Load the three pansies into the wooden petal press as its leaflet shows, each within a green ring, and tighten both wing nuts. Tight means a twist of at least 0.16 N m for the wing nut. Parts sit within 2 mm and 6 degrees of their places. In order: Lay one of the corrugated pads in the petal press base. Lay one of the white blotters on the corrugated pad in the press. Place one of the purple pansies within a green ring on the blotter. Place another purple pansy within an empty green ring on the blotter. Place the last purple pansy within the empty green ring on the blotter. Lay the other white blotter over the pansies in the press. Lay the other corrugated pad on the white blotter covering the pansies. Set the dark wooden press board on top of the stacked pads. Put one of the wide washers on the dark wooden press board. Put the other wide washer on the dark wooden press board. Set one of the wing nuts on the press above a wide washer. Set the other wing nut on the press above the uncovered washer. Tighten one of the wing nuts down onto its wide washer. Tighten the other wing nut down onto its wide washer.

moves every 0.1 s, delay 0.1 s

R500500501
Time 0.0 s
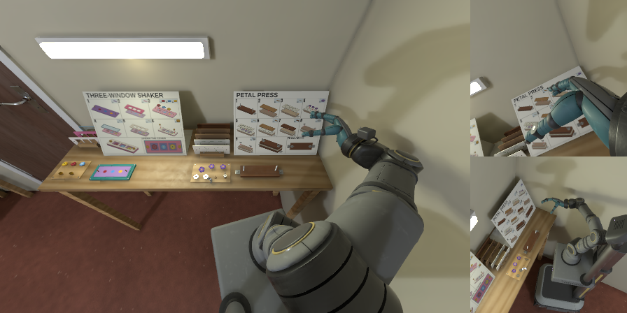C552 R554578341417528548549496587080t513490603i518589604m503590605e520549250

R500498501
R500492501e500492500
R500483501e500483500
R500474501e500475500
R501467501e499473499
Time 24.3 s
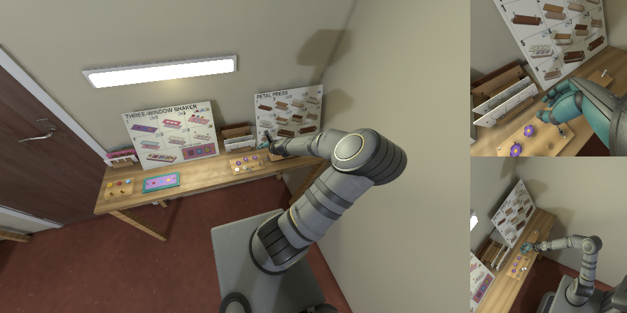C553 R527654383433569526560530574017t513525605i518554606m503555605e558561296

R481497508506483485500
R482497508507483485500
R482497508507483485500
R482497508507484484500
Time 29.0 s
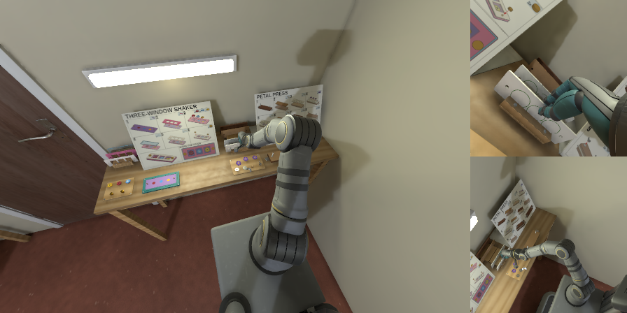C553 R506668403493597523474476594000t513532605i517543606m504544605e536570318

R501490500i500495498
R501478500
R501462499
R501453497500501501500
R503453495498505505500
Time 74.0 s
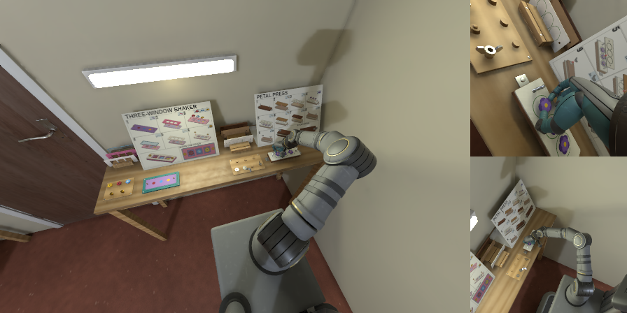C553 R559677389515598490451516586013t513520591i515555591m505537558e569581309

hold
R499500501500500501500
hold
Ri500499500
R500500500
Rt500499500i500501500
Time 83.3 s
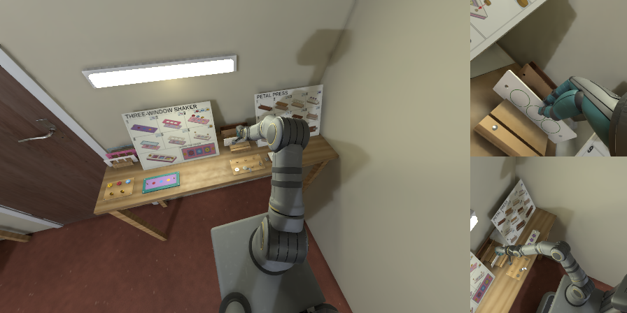C553 R503662412493597523475476594000t513532605i518543606m503544605e532572320

R504452492498504505500
R506457487497508510500
R508468484496512514500
R509479482495514517500
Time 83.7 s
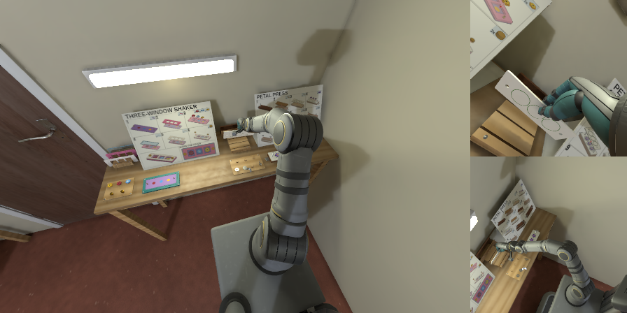C553 R504648409488597522482476595000t513532605i518543606m503544605e533565314

R510486482494515518500
R510490482494515518500
R511491482494515518500
R512493482494516518500
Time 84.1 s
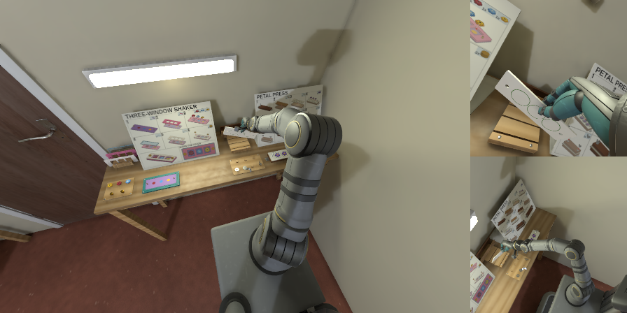C553 R507643403472594519504481598000t513532605i518543606m503544605e537560307

R513493483495516518500
R514495483495516517500
R516496483495515517500
R517497484494515518500
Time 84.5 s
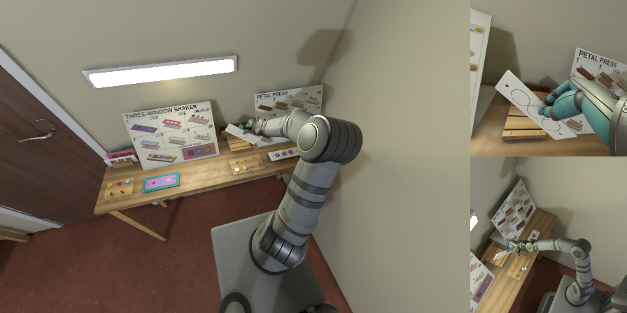C553 R512641396455587521528491596000t513532605i518543606m503544605e544557300

R519498484494515518500
R520500485495516518500
R521502485495516517500
R522503485495516518500
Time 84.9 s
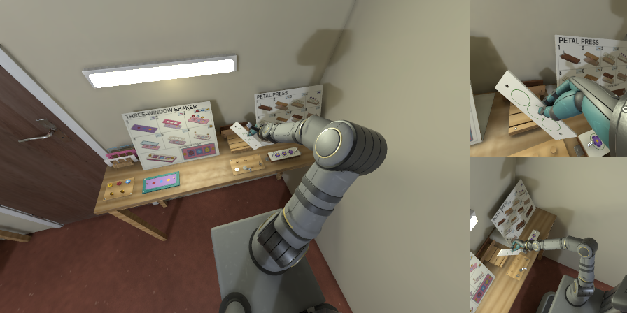C553 R517640392443578525543503590000t513532605i518543606m503544605e549557296

R523503485494515518500
R524503486494515518500
R523504488495515517500
R523505489495516517500
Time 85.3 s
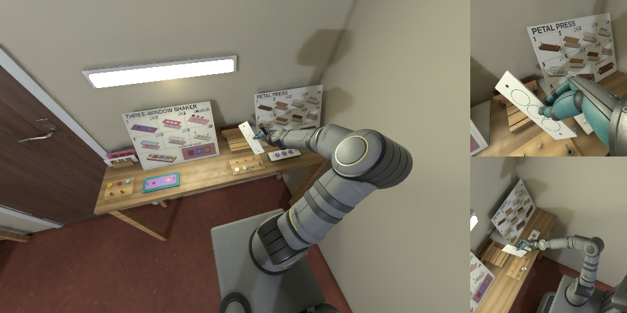C553 R524641387433567531557519580000t513532605i518543606m503544605e557558291

R523505490495516517500
R523506491494516518500
R523507492494516518500
R523508493495516517500
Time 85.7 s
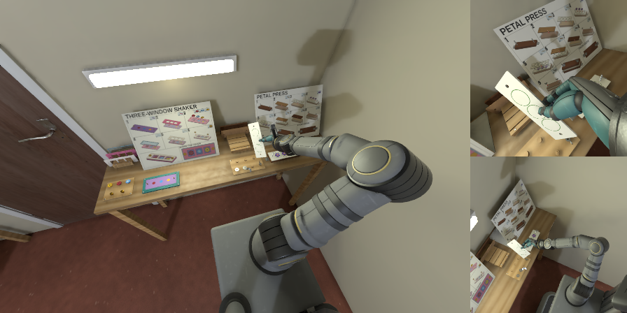C553 R533643384427553542565539565000t513532605i518543606m503544605e565561285

R523508494495516517500
R524508495495516517500
R524509497494516517500
R524509498495516517500
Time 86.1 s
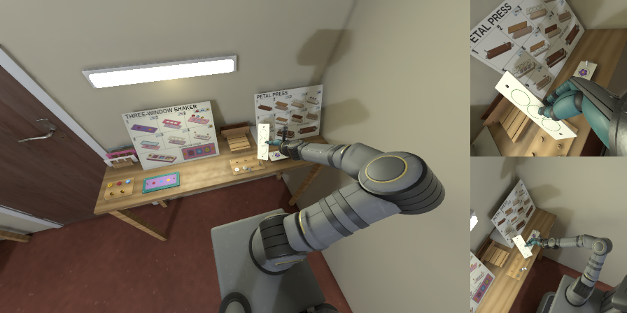C553 R541645382426541553567556549000t513532605i518543606m503544605e571565282

R523509498495517517500
R523510498495517517500
R522510499494517517500
R521511500495516517500
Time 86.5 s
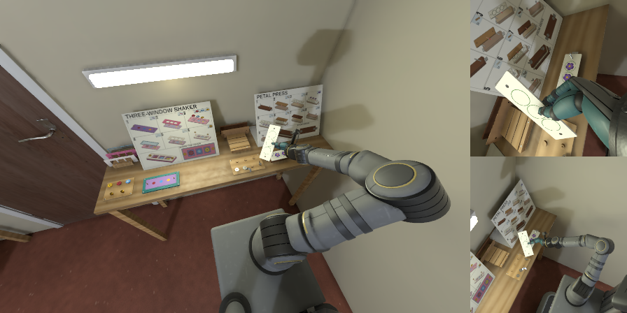C553 R548648382430531564563570535000t513532605i518543606m503544605e574567281

R521511500495516517500
R521512500495516517500
R520512501495517517500
R519513502495517517500
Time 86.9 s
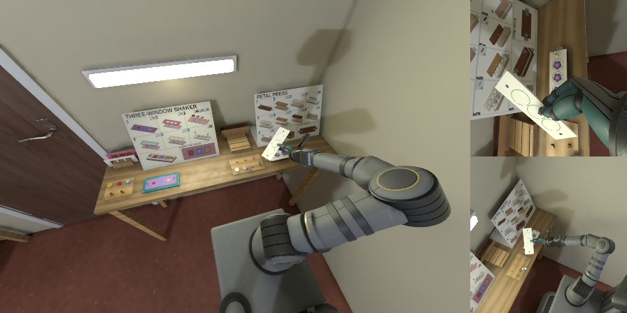C553 R555651382438522575552583519000t513532605i518543606m503544605e577571280

R518513503495517517500
R517513503494516517500
R516513504495516516500
R515514504495517516500
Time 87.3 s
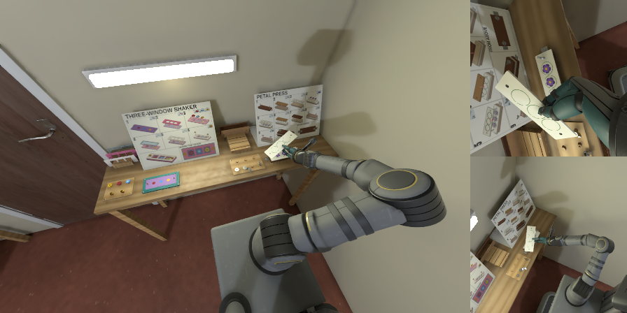C553 R562655383450515585536593505000t513532605i518543606m503544605e580574281

R515515504495517516500
R515516504495517516500
R513517504495515515500
R510518503496512513500
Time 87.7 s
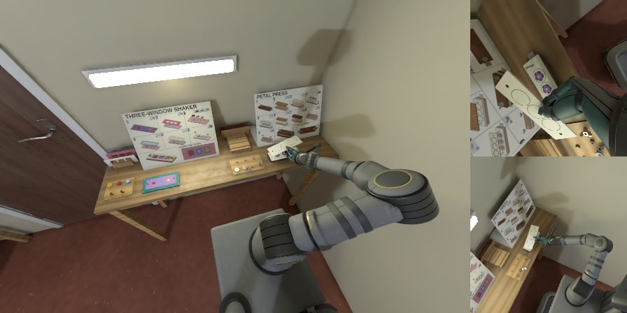C553 R568661385465512593518598494000t513532605i518543606m503544605e582578283

R506518502497509510500
R502517501498507507500
R500512501
hold
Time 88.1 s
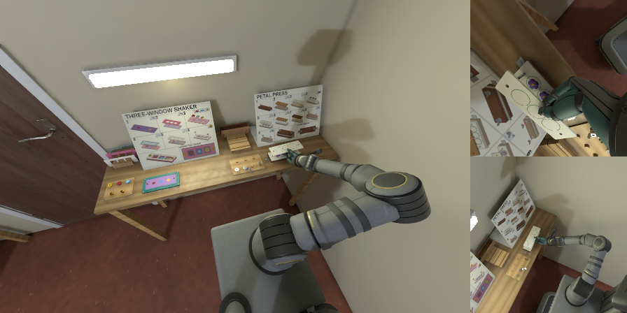C553 R570667385474512596505599489000t513532605i518543606m503544605e584582284

hold
hold
R500500500
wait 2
R499502500501500502500t501511496i499495498m501496498
R499503500502500503500
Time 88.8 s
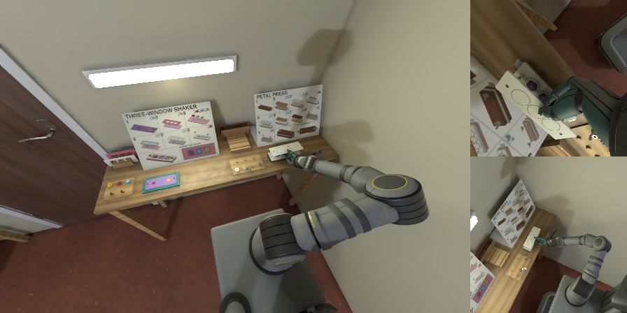C553 R570668385474512596505599489000t513532605i518543606m503544605e585584284

R500504500502500504500
R500504500502500503500
R499505500501500502500
R499505500
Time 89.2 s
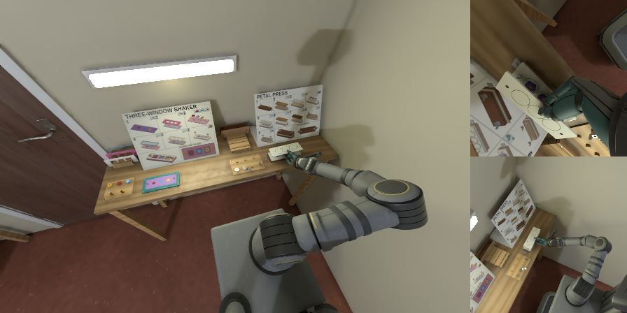C553 R570669385474509596501600491000t513531605i517542605m504543605e587588283

R500504500
R500504500
R500505501
R500505501499500500500
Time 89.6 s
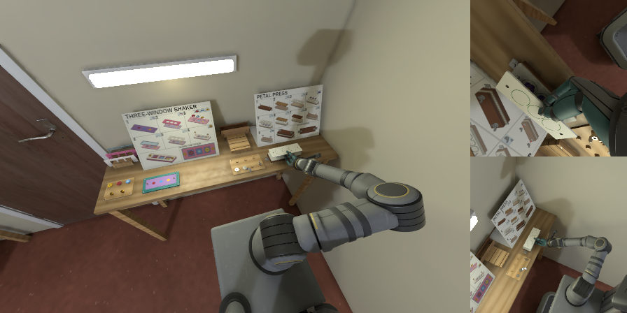C553 R570670385474508596500600492000t513531605i517542605m504543605e588590282

R499504500494500499500
R499502500487500497500
R498499501483500495500
R500495502483500495500
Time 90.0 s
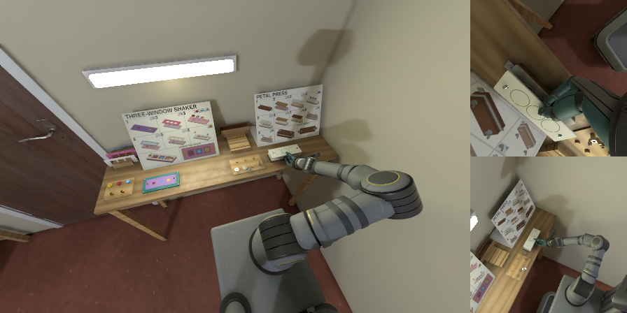C553 R570673385474520594503598480000t513531605i517542605m504543605e580580292

R500493502488500496500
R501494502
hold
hold
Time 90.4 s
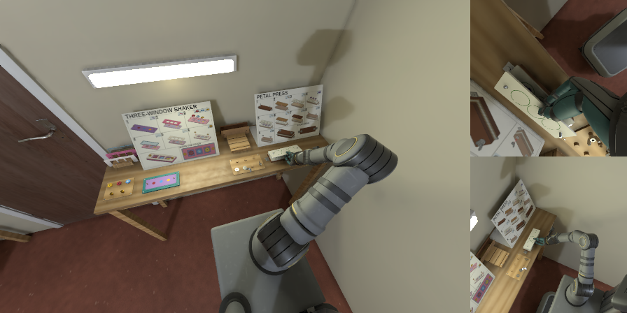C553 R570671385475530592506595470000t513531605i517542605m504543605e567571301

hold
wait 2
R499499500t501506498i500498499m500499499
R499498500t500499500i500501500m500499500
R500497500m500501500
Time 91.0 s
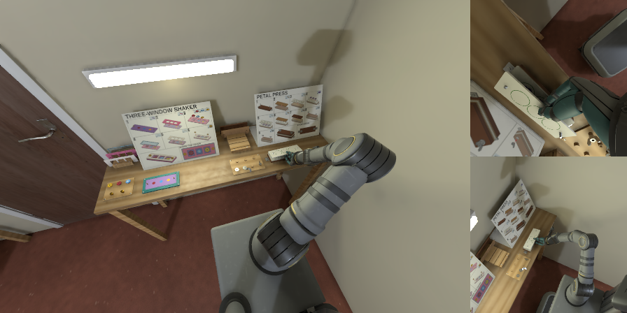C553 R570671385475531592506595470000t513530605i517542605m504543605e567571301

R500497500t500499500i500502501m500502500
R500498499t500499500i500504501m500503500
R500498497t500498500i500505501m500504500
R501499495t501495499i500511500m500506500
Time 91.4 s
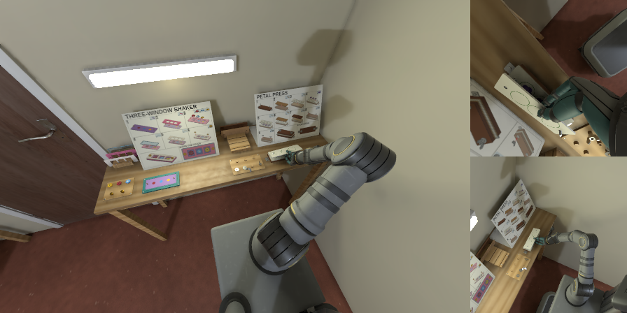C553 R570670385475531592506595470004t512527605i517542605m504546605e566570301

R502499492t500500499i500507500m500502500
R503499490t500496499i500511500m500506500
R503498489t500498500i501506500
R503497488t500499500i501504500m499505500
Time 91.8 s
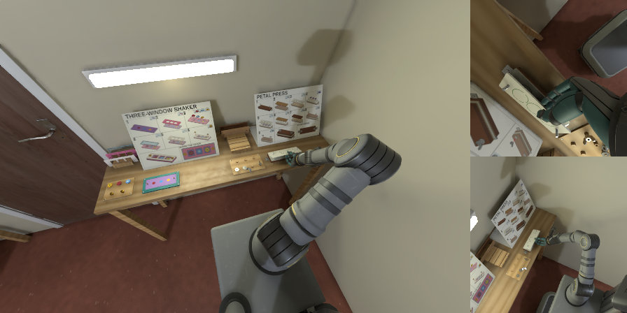C553 R571670382475531592506595470014t513525604i517552606m504551605e567569299

R502495488
R500492489
R499490491
R498490494
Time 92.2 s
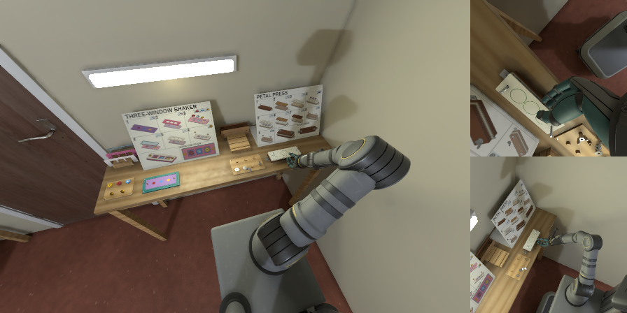C553 R571668378475531592506595470017t513524604i518554606m503554605e567567295

R497492497
R498495499
hold
R500499500
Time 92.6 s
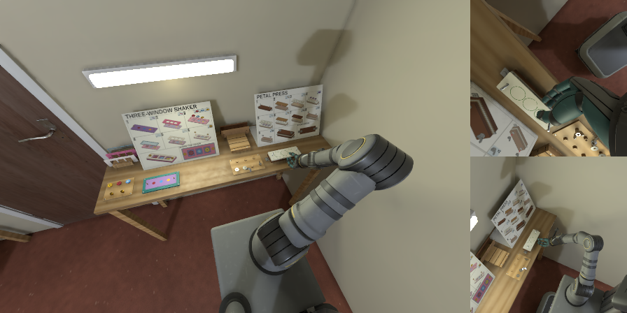C553 R571666377475531592506595470017t513525604i518554606m503554605e565565294

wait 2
R496496500502494496500
R492491499504488492500
R489488499505483488500
R487488499506482487500
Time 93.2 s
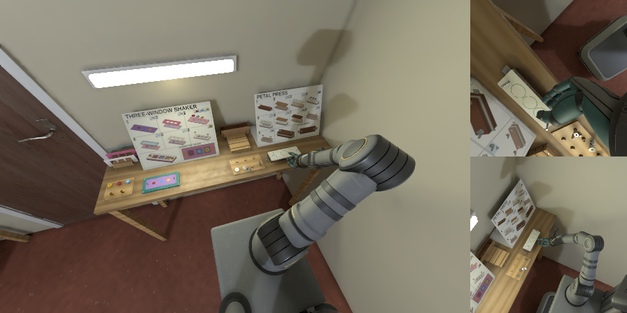C553 R569664376469530590514595473017t513525604i518554606m503554605e565564292

R486489500506481487500
R485490500506481486500
R484491501506481486500
R483492502506481486500
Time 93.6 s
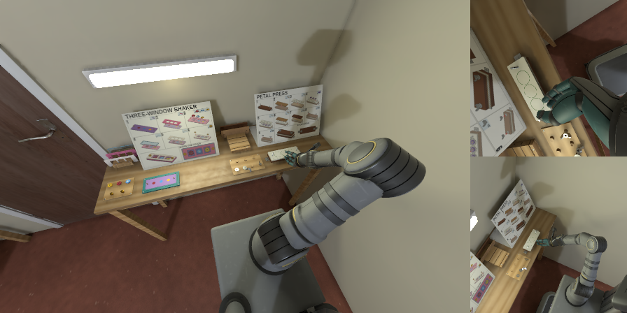C553 R565661376456530585531594483017t513525604i518554606m503554605e565563290

R482493504506481486500
R481494505506481486500
R480495505506482486500
R480496506506482485500
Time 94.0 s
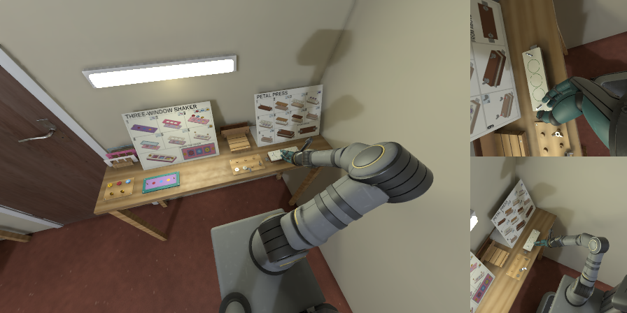C553 R557658377442533574550586501017t513525604i518554606m503554605e567563287

R479496506506482485500
R479496506506482485500
R479496506506482486500
R479496506506482486500
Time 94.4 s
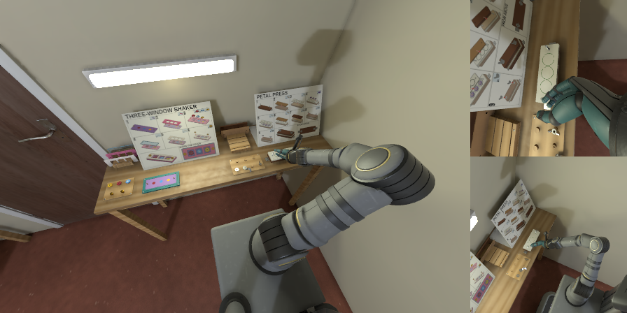C553 R550657378434539564563576519017t513525604i518554606m503554605e568564287

R479496506506481486500
R478496506506481485500
R479496506506482485500
R479496506506482485500
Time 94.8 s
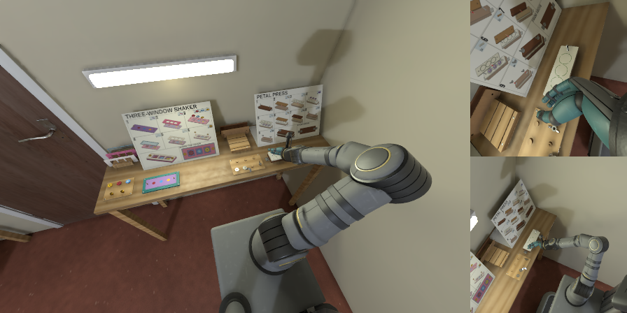C553 R544656379429546553568564536017t513525604i518554606m503554605e568565288

R479496507506482485500
R478496508506482485500
R478496509506482485500
R479496510506482485500
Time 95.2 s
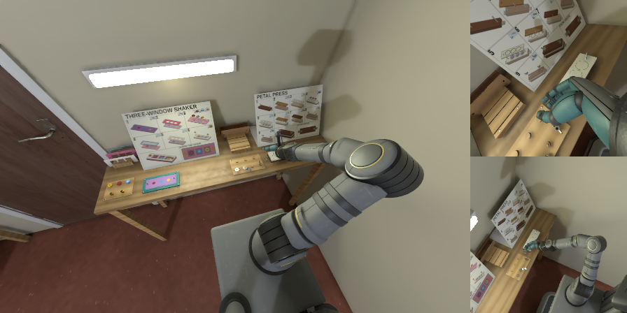C553 R536655381428555541568549554017t513525604i518554606m503554605e566564291

R479496510506482485500
R479496510506483485500
R479496511507483485500
R479496512507483484500
